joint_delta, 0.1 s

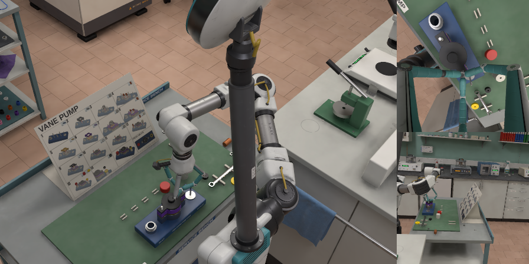R joints 121 44 -87 125 -69 95 -38, 368 -95 102, 0 0 -100, 51 -86 0, 9, tips 0 -11 167, 10 5 168, -9 5 168. Torso joints 211. Camera -281 596 1375, 45 -53 -72, -73 -68 5

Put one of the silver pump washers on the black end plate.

R498501499501498499500497t500501500i499499500m501499500
